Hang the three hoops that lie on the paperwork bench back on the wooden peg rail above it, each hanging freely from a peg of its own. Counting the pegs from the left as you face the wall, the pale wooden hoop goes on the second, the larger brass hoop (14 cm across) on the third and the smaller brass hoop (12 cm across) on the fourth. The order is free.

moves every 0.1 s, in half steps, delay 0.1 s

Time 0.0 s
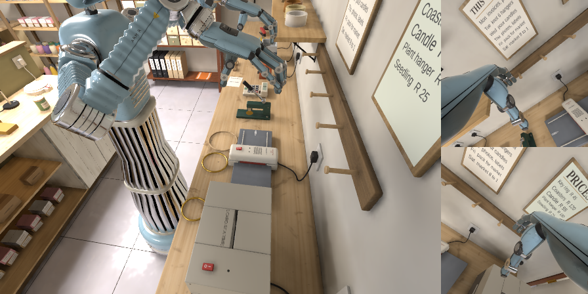C544 R512564376500600500598500483108t516523626i525655627m507655627r489656622l472656603e423560345 L525572472500600500402500517108t516477626i525345627m507345627r489344622l472344603e471562544

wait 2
Rr500488503l500497502
Rr499453501l502470515
Ri501500500r500422477l507429508
Rr502427450l509414472
Rr501460454l504444448
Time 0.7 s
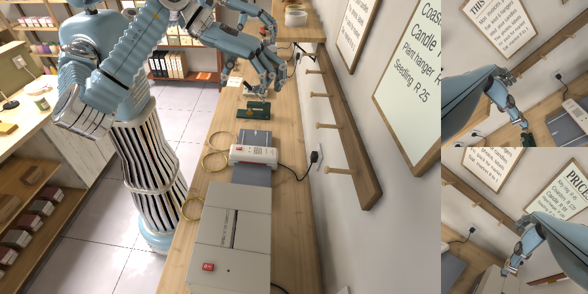C544 R512564376500600500598500483108t516523626i525655627m507655627r488587611l477599617e423560345 L525572472500600500402500517108t516477626i525345627m507345627r489344622l472344603e471562544

Rr501489478l502480459
Rr501499496l500498481
Rr501499497l501499493
Rl501501496
Rl501500497
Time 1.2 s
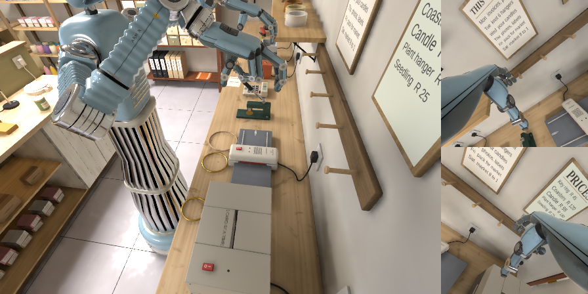C544 R512564376500600500598500483108t516523626i526655627m507655627r490564574l479561565e423560345 L525572472500600500402500517108t516477626i525345627m507345627r489344622l472344603e471562544

Rr500500498l501500499 Lr500506502
Lr499531502l501518512
Rr500500499 Li501500500r500576483l506560514
Lr501580455l508587485
Lr502550453l506569449
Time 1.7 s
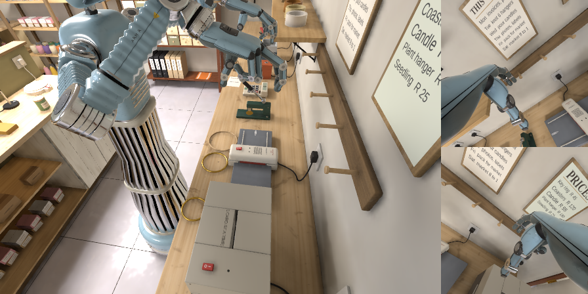C544 R512564376500600500598500483108t516523626i526655627m507655627r491563572l479561563e423560345 L525572472500600500402500517108t516477626i525345627m507345627r488405616l476389620e471562544

Lr501517469l502530453
Lr501503489l501504473
Lt500501499r501502496l501500495
Lt500500499r501501498l502500497
R498502501t500507501i500490500m500491500 Ll501500497
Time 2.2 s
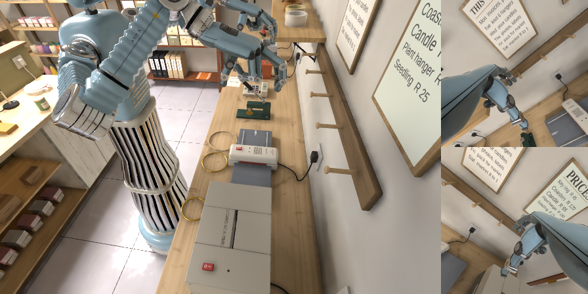C544 R512564376500600500598500483108t516523626i526655627m507655627r491563572l479561563e423560345 L525572472500600500402500517108t516477626i526345627m507345627r490437573l479440566e471562544

R494508500t500509502i500488500m500488500 Lt500501500r500500499
R489516500t500511500i500488500m500488500
R485526501t500510500i500488500m500488500
R479540501t500511500i500488500m500488500
R470556500501500502500i500488500m500488500
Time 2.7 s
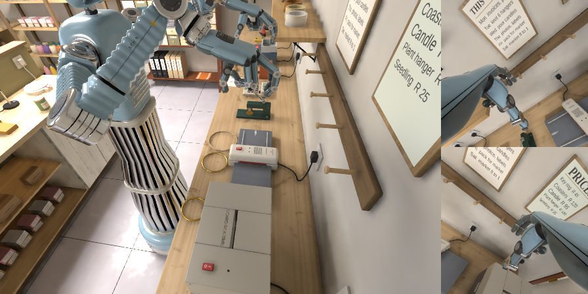C544 R509569376500600500598500483084t516536628i526637627m506638627r491563572l479561563e421562343 L525572472500600500402500517108t516477626i526345627m507345627r491437572l479439563e471562544

R464568500i500488500m500488500
R458578500t500505499i500488500m500488500 L498498501
R453586499501500502500t500507500i500488500m500488500
R451590500t500510500i500489500m500489500
R452590502t500511500i500495500m500495500
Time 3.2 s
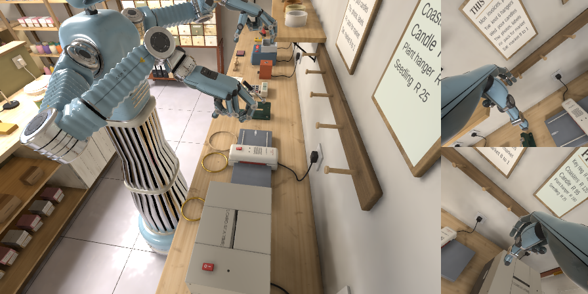C544 R498590376500600500598500482055t516546628i526617627m506618627r491563572l479561563e407570338 L525572472500600500402500518108t516477626i526345627m507345627r491437572l479439563e471562544

R454590501501500504500t500511499i500497500m500496500
R453590499t500511499
R451588500t500511499
R452588502t500502500i500497499m500497499r500500498l501500499
R454590501t500501500i500499500m501500500r500500499l501500500
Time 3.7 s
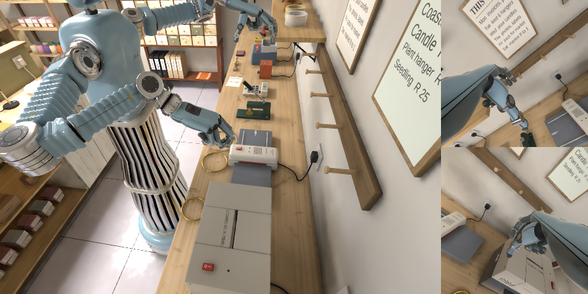C544 R485615376498600501598502482032t516563627i526613627m506612627r491563572l479561563e389576336 L525572472500600500402500517108t516477626i526345627m507345627r491437572l479439563e471562544

R454590501499500503500t500503500i500498500m500498500r500500499l501500499
R451590500t500501500i500501501m500501501l500500501
R451590500501500502500t500501500i500499500m500499500l501500500e452526508
R454590501t500501499i500501500m500501500l500500501e455530511
R454590501501500502500m500501500e455540516
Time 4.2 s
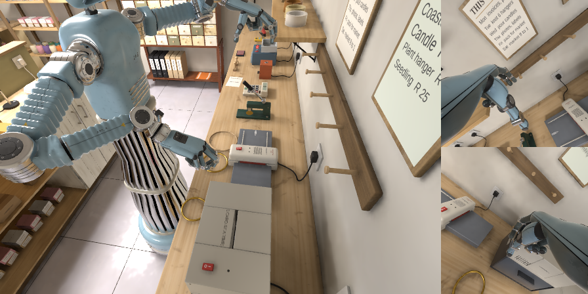C544 R472641376497600501598503482030t516564627i526611627m507611627r491563571l480561562e375584337 L525572472500600500402500517108t516477626i526345627m507345627r491437572l479439563e471562544

R453588499e452544521
R453588499501500502500l501500500
R452590502
R454590501499500503500
R456590501
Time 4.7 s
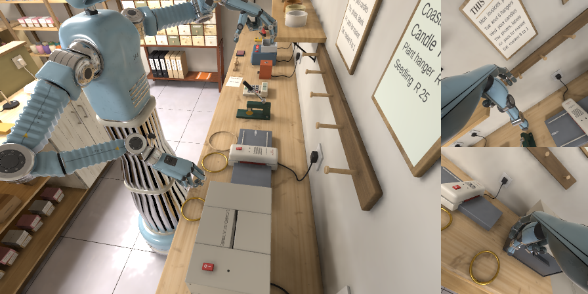C544 R459666377496600501598504483029t516566626i526612627m507612627r491563571l479561563e362596343 L525572472500600500402500517108t516477626i526345627m507345627r491437572l479439563e471562544

R458588502
R463582504
R472572504
R478560503
R484548503e492520520
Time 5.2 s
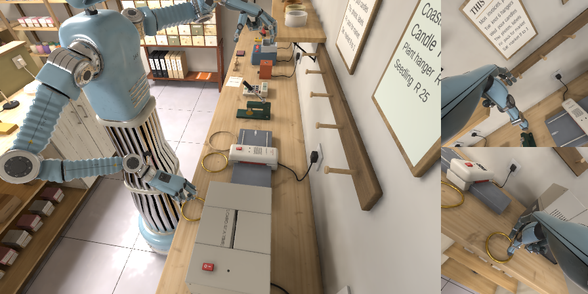C544 R449688377495600501598505483029t516567626i526612627m507612627r491563571l479561563e351608354 L525572472500600500402500517108t516477626i526345627m507345627r491437572l479439563e471562544

R488536502e498514513
R492524501e498512511
R496510501501500502500e498506505
R500500500e500502500
hold
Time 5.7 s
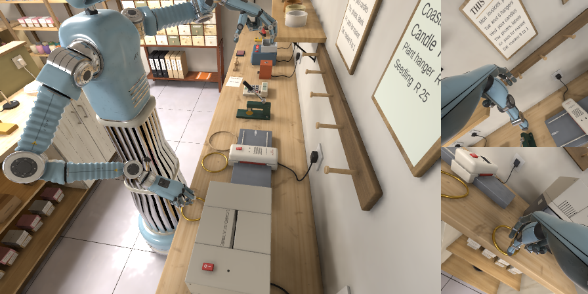C544 R447695378495600501598506483029t516567626i526612627m507612627r491563571l479561563e350612358 L525572472500600500402500517108t516477626i526345627m507345627r491437572l479439563e471562544

R500500500
R498504501
R498516501
R496528501
R496536501
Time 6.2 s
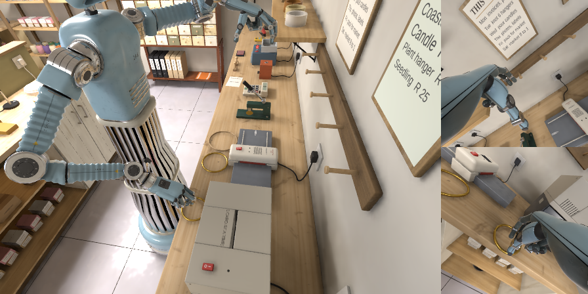C544 R447698378494600501598506483029t516567626i526612627m507612627r491563571l479561563e350613358 L525572472500600500402500517108t516477626i526345627m507345627r491437572l479439563e471562544

R492538503499502498500
R486536503501502496500
R474528505500500494500 L498500501
R460514507499500490500
R456508509498500488500
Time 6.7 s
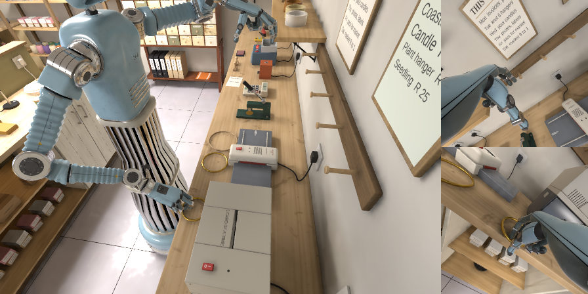C544 R443707378498600501598502482029t516567626i526612627m507612627r491563571l479561563e346619366 L525572472500600500402500517108t516477626i526345627m507345627r491437572l479439563e471562544

R464514506497500491500
R476516504497500492500
R484514503498500494500
R490512501498502494500
R494508500
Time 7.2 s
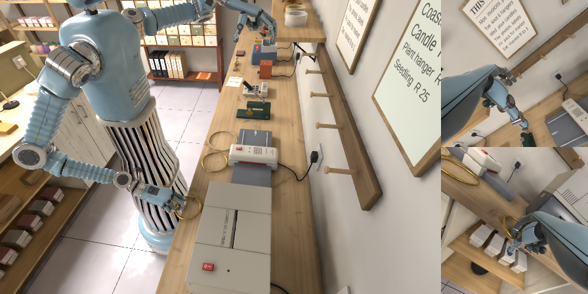C544 R435710380507600499598493483029t516567626i526612627m507612627r491563571l479561563e335622381 L525572472500600500402500517108t516477626i526345627m507345627r491437572l479439563e471562544

R496504499500500500500
hold
hold
Rt500501502i500490500m500501500
R500502500t500504501i500488499m500490500
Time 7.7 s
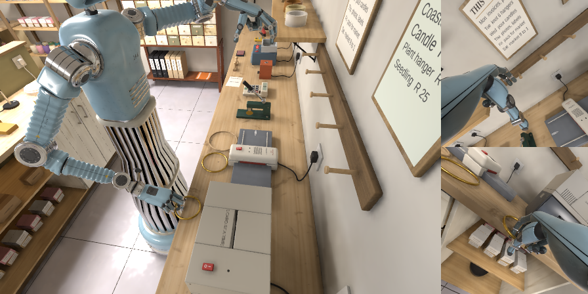C544 R435711380508600499598492483029t516566626i526612627m507613627r491563571l479561563e334623385 L525572472500600500402500517108t516477626i526345627m507345627r491437572l479439563e471562544

Rt501506501i499489499m500489499
Rt501508499i498491499
Rt501507499
Rt501505499
hold
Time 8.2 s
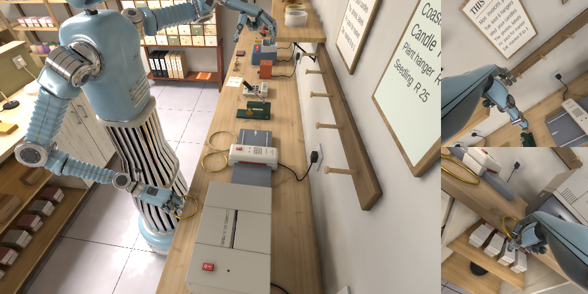C544 R435711380507600499598493482005t518577627i524596626m507602626r491563571l479561563e334624385 L525572472500600500402500517108t516477626i526345627m507345627r491437572l479439563e471562544

Rt500502500
Rt500502500
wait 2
Rt500501500
R500498500t498505498i502499501m500496501
R500486500
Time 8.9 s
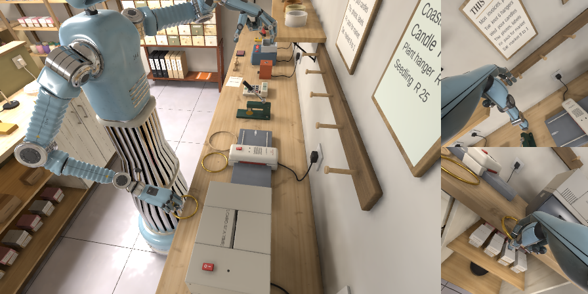C544 R435711380507600499598493482002t518580626i524595626m507602626r491563571l479561563e334623385 L525572472500600500402500517108t516477626i526345627m507345627r491437572l479439563e471562544

R500470500i501498501m500496501
R504454499t500501500m500495500e496468457
R512440498501500497500m500495500
R526434495502500495500
R540434493502502493500i499498499m500499499l501500499
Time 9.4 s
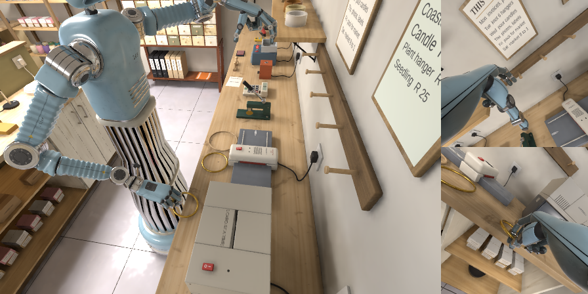C544 R436701380508600499598492482000t516583625i526594628m507595627r491563571l479561563e333617377 L525572472500600500402500517108t516477626i526345627m507345627r491437572l479439563e471562544

R552434490501502491500t500504499i499496499m500498499r500500496l501500497
R558434490500502489500t501506497i499495498m500496498l501500496
R561430492502502487500r499500496
R559428494502500487500t501509496i498492498m499493498r499500496l501500497
R558424497502500487500i499496499m499495499r499500496l500500497e531492468
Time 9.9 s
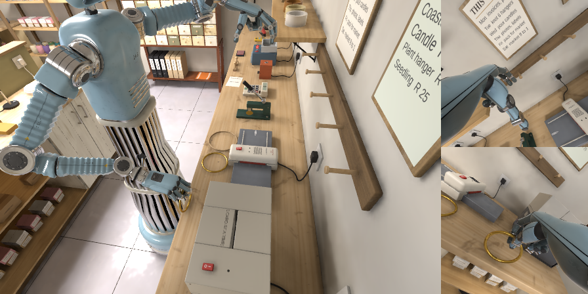C544 R451682377517599500597484480000t516584624i526592627m507593627r491563568l480561559e339614367 L525572472500600500402500517108t516477626i526345627m507345627r491437572l479439563e471562544

R557420499503502484500r500500496l500500497e530494471
R557416499503502484500t500493503i500499500m500501500r500501506l501499506e532496476
R555416500503502484500t500488503i499497499m500499499r500501505l501499505e533498480
R556416502501502485500t500492502i499498499m500497499r499501500l501500501
R558416501501502485500t500498500i499498499r500500496l501500496
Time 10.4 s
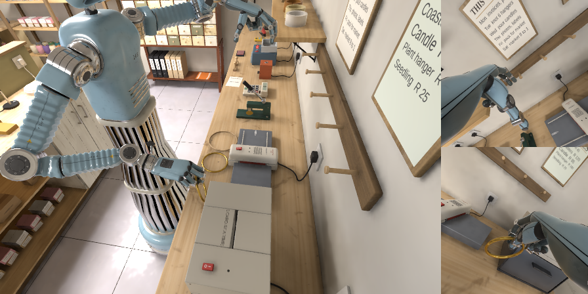C544 R467660377530595502593471478000t516579626i526591627m506592627r491563569l479560561e348612359 L525572472500600500402500517108t516477626i526345627m507345627r491437572l479439563e471562544

R558416501503502484500t501503499r500500496
R558418503502502482500i499497499m500498499r500500496l501500497
R562420502502504482500t500502500r499500496l501500497
R564424501504504482500r499500496l501500497e560512490
R566426502504502480500r499500496l500500497e563514493
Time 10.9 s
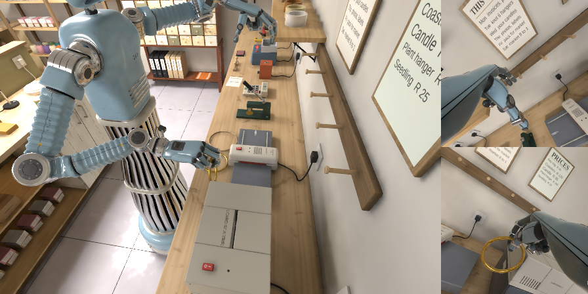C544 R484636377544590503587458475000t516577626i525589626m507589626r491562563l479561555e361615355 L525572472500600500402500517108t516477626i526345627m507345627r491437572l479439563e471562544

R568428502502502480500t500494502i501505501m500505502r500501509l501500508
R569430504503504478500t500497500
R571432503503504478500t500499500
R575436503502504476500t500508498
R579440502504504475500t500510498i500498500m500498499r500500499l501500500
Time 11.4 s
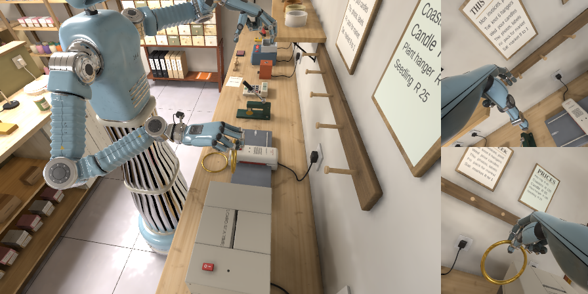C544 R505616378561579504577443471003t516573627i525593627m507593627r491563571l479561562e380620356 L525572472500600500402500517108t516477626i526345627m507345627r491437572l479439563e471562544

R579444502504502475500t501511497i499496499m500496498r500500496l501500496e578522534
R581446501504504475500t501509497i499495498m500495498e579518538
R583450501502504476500r500500496l501500496
R583454501502504480500r499500496l501500497
R580464498503502484500m499496499r499500496l501500497
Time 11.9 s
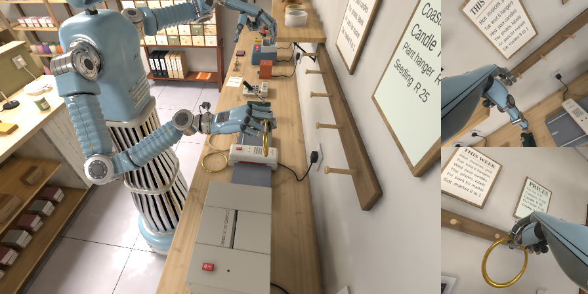C544 R528600378577564505561428467000t516583625i526592627m507592626r491563567l480561558e403625365 L525572472500600500402500517108t516477626i526345627m507345627r491437572l479439563e471562544

R574474493502502489500r499500496l500500497
R562486491i499497499m499497499r500500496l500500497
R550492491i499496499m500496499r500500496l500500497
R537496491r500501497l500501497
R526498495
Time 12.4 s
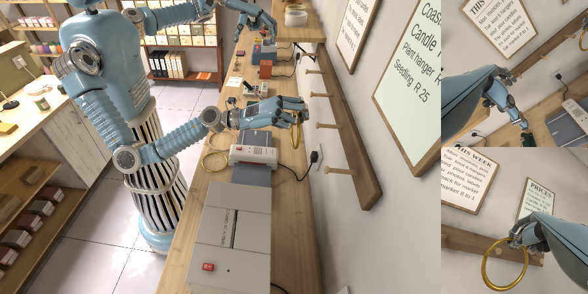C544 R548593376582557505555424465000t516583625i526591627m506591627r491562561l479561553e421623374 L525572472500600500402500517108t516477626i526345627m507345627r491437572l479439563e471562544

R512500498r499502498l500501498
Rt501507497
Rt500504498i499498499m499497499r499502499
Rt500502499i499499500m500498499
R502502499l501500500
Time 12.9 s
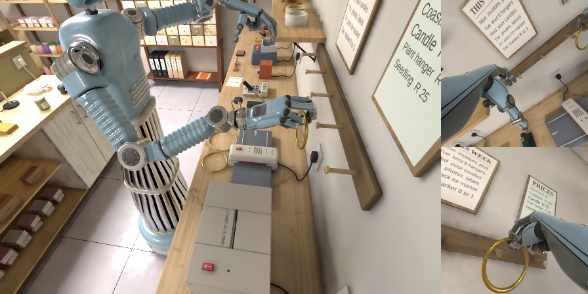C544 R552593376582557504555424465000t516583625i526591627m507591627r490564558l478563551e424622375 L525572472500600500402500517108t516477626i526345627m507345627r491437572l479439563e471562544

R514502497i499498500e512490498
R528498495
R544498491t501504499
R554500490503500501500t501505498
R556502489504500501500i500497499m499497499
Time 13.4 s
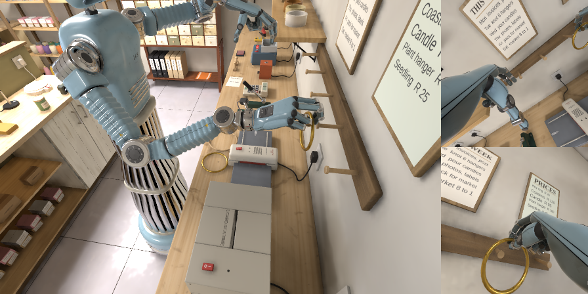C544 R558593374582557505555424465000t516582626i525591627m507591627r490565558l478563551e428619376 L525572472500600500402500517108t516477626i526345627m507345627r491437572l479439563e471562544

R549504483506500498500t500506498
R534514476516500497500t501507498i499496499m499496499
R517524469526502495500
R505536473530502494500t501507497
R502540482528500495500t501509496i498494498m500494498
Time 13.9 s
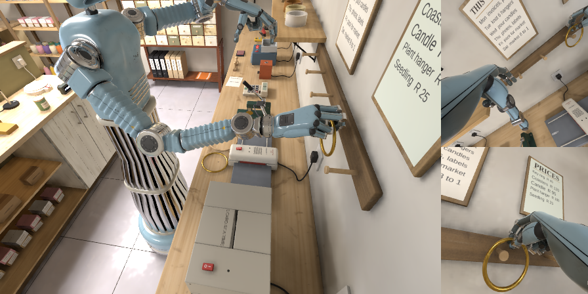C544 R569596369583554512554428456000t516583625i526591627m506591627r490565558l478563551e438615385 L525572473500600500402500517108t516477626i526345627m507345627r491437572l479439563e471562544

R501542491528500496500i499496498m500498498
R500538500526502495500t501508497i498494498m499494498
R499532504520502497500t501507498i499498499m499498499
R500524506514500497500t501508497
R499512503508500499500t500504498i499500499m500500499r500500501l501500501
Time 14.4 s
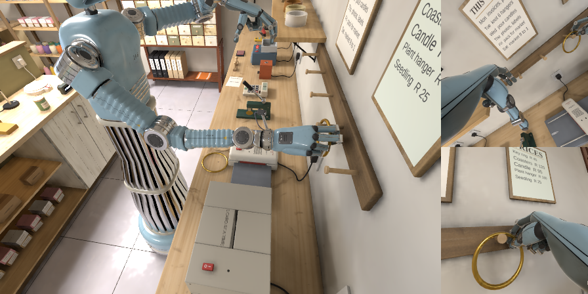C544 R570606367585546525551439439000t516584625i525591627m506591627r490565558l478563551e440618396 L525572472500600500402500517108t516477626i526345627m507345627r491437572l479439563e471562544

Rr500500502l501499502
Ri499498499r500499504l502499503
Rt501507498i499495499m500496499r500500501l501500501
Rr500500499l500500499
Rt501507497r500501497l500501498
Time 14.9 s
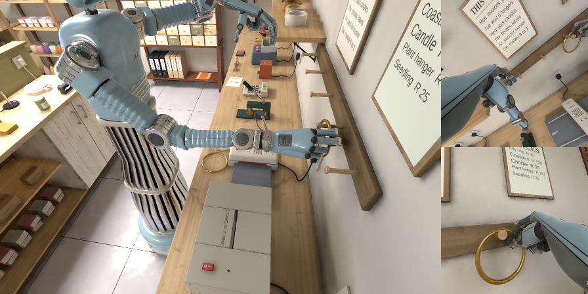C544 R570608368585545526550441437000t516585625i525593627m506592626r490564561l479562554e440619397 L525572472500600500402500517108t516477626i526345627m507345627r491437572l479439563e471562544

Rt500499501i500501500m500501501r500500502l501499501
Rm500502501r500499506l501499505
Ri501501500r500499509l501499507
Rr500500507l501500506
Rt501502499i500498500m500499500r500500503l501500502
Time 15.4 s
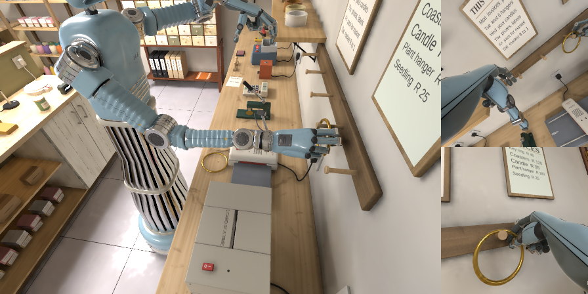C544 R570608368585545526550441437000t516584625i526594628m507594628r491563565l479561557e440619397 L525572472500600500402500517108t516477626i526345627m507345627r491437572l479439563e471562544

Ri499498499r500500499l501500499
Rt500502499m500498499r500500497l501500497
Rr500500497
hold
Rr499500499 Lt500497500i500504500m500503500
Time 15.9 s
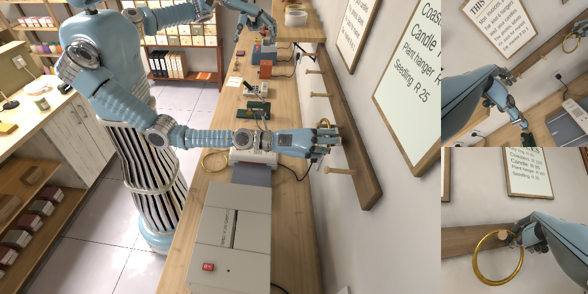C544 R570608368585545526550441437000t516584625i526593627m507593627r491563566l479561558e440619397 L525572472500600500402500517108t516477626i526345627m507345627r491437572l479439563e471562544

R497498499t500498501i500503500m500503500r499500500 L496506501t500492502i500512500m500512500
R496494495t500490502i502512501m500513501r500500503l500500502 L494514500t500490502i500512500m500512500
R490488491t500482502i501517500m500518500r500501504l501500505 L488524502t500490500i500512500m500512500
R485482486t500482501i500517500m500517500r500501504l501500505 L482534504t500488500i500512500m500512500
R470474481r500500503l501500502 L477550506t500490499i500512500m500512500
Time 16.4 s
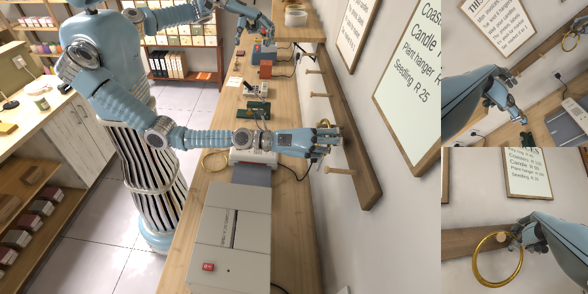C544 R569606367585545526550441437015t516574627i527605628m507605628r491563568l479561560e439619395 L524576473500600500402500517092t516467628i526359627m506358627r491437572l479439563e471564545

R457468479497500499500i499505500l501500501 L470564506501500502500i500512500m500512500
R438472488492498503500r500499501 L465576508t500494499i500512500m500512500
R421478498487496506500t500501498m500501500r500500501e420512411 L461586509t500491500i500512500m500512500
R408484509482496510500t500501499e410506411 L456590509t500488500i500512500m500512500
R402488515481494511500e406498418 L457590511501500502500t500488500i500510500m500511500
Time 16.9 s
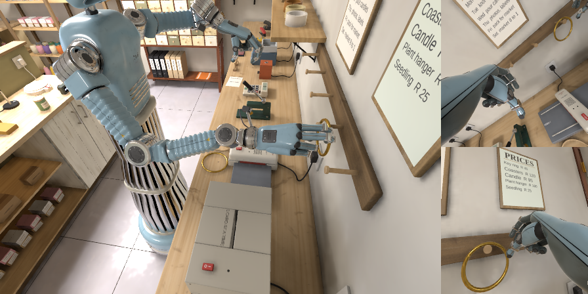C544 R555600363584548524552439440036t516562627i526615628m507615627r491563571l480560562e425623377 L515595475499600500402499517060t516455628i526379627m506378627r491437572l479439563e466575552

R404490516480494509500e409490428 L459590510t500488499i500505500m500505500
R409490517478494510500e416482434 L459592510t500488499i500503500m500503500
R419490516481494511500 L459592510501500502500t500499500
R430490512484494510500 L459590510t500495500i499506499m500506499r500500498l501500497
R446492508487496506500 L461590509499500503500t500499500i500501500m501500500r499500500l501500500
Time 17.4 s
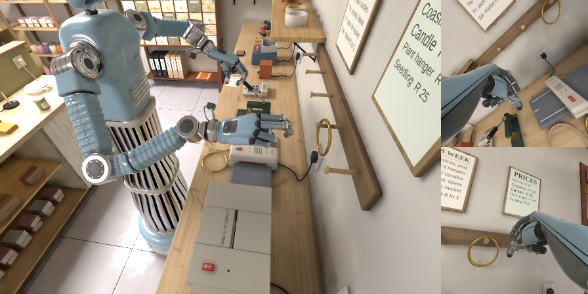C544 R529598367578560517560435454036t516563627i526615628m507615627r491563571l480561563e401620359 L504620477499600501402498517032t516437627i526389627m506388627r491437572l479439563e457588558

R457494504491498503500 L460592507499500503500t500492499i500503499m500503499r500500498l501500498e460542514
R469494502492498503500 L459592510501500502500t500500499i500497500m500498500r500500501l501500501
R481496500 L459590510501500502500t500499500i500500501m500501500l501500500
R490498501498498501500 L459590510501500502500t500499500i500498501m500498501l500500501
L459592510e456540507
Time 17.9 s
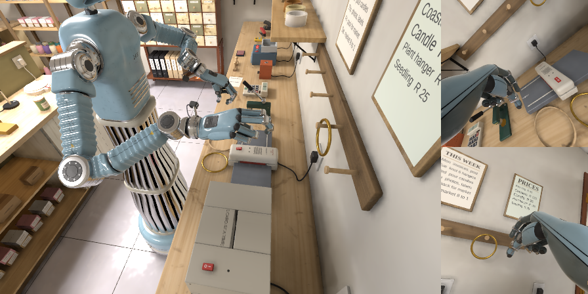C544 R518596369575565513564434461036t516563627i526615628m507615627r491563571l480561563e391616353 L492646480497600500402497518027t516434627i525390627m507390627r491437571l480439562e445601562

R500498500 L459592510501500502500e455536505
L461592509i500499500l501500500e454536501
L460590507e453536499
L460590507e454536497
L467586507e460532495
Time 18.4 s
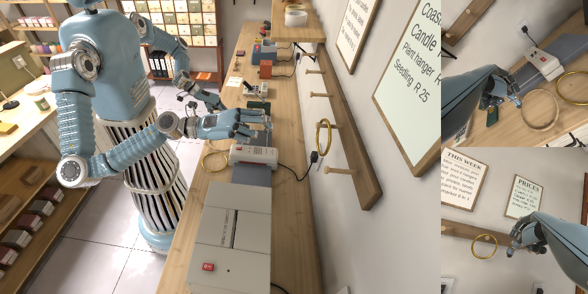C544 R517596369575565514564434462036t516563627i526615628m507615627r491563571l480561563e391616353 L481671483496600501402496518027t516432627i525389628m507389627r491437572l479439563e432612563

L473578507e466528493
L477564506e474522492
L480554505e478518493
L486540503
L490528501
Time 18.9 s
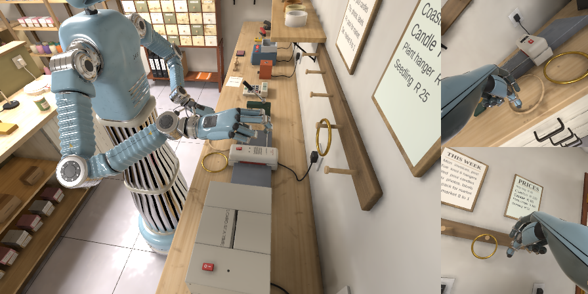C544 R517596369575565514564434462036t516563627i526615628m507615627r491563571l480561563e391616353 L474692484496600501402496518027t516432627i525389628m507389627r491437572l479439563e423619561

L494516502
L498506501
hold
hold
L500512500501500502500
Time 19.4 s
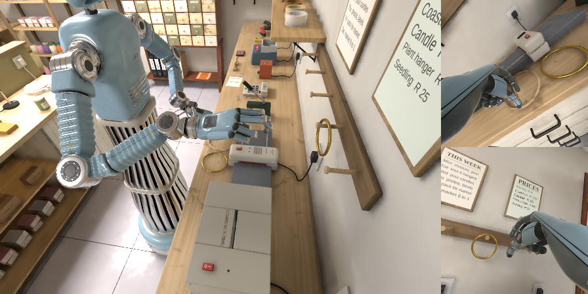C544 R517596369575565514564434462036t516563627i526615628m507615627r491563571l480561563e391616353 L472696485496600501402496518027t516432627i525389628m507389627r491437572l479439563e421621560

L500528500
L498536501
L496538501498500501500
L486534503
L474528505
